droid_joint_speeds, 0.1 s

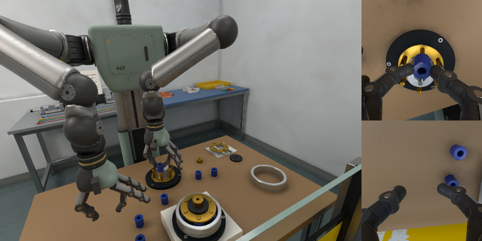R joints 103 27 -128 92 -57 10 64, 560 -186 117, 0 0 -100, 0 100 0, 40, tips 0 -30 145, 23 103 129, 0 28 147, -23 103 129. L joints 96 8 -118 112 -62 -5 -104, 386 7 97, 0 0 -100, -44 -90 0, 18, tips 0 19 144, 23 -79 145, 0 -17 146, -23 -78 145. Torso joints 854. Base. Camera 981 -124 494, -87 33 -36, 38 92 -6

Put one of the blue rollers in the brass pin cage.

[0.00, 0.00, 0.00, 0.00, 0.00, 0.00, 0.00, 0.69, 0.000, 0.000, 0.000, 0.000, 0.000, 0.000, 0.000, 0.000, 0.000, 0.000, 0.000, 0.000, -0.04, -0.02, -0.02, -0.04, 0.02, -0.03, -0.01, 0.97, 0.000, 0.000, 0.000, 0.000, 0.000, 0.000, 0.000, 0.000, 0.000, 0.000, 0.000, 0.000, 0.000, 0.000, 0.000, 0.00]
